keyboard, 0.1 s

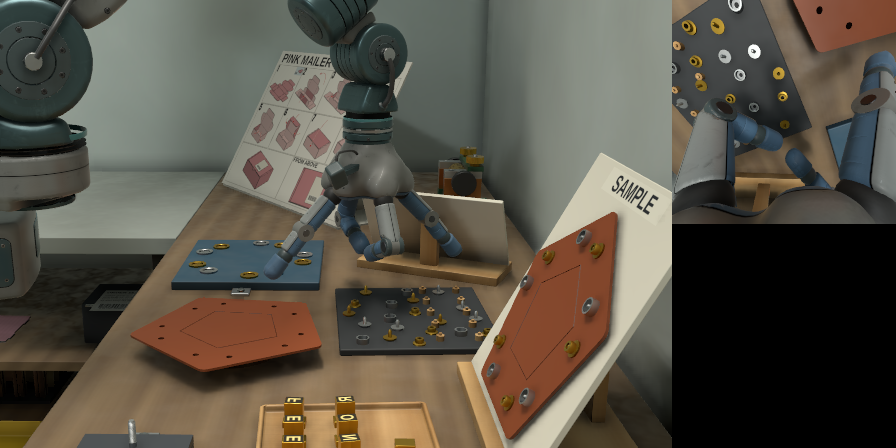R 38 316 982, 0 100 0, -38 1 93, 12, tips 0 -15 126, 121 0 141, 0 16 126, -121 0 141. Base. Camera 358, 0 26 97, 100 0 0

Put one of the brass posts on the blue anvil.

-
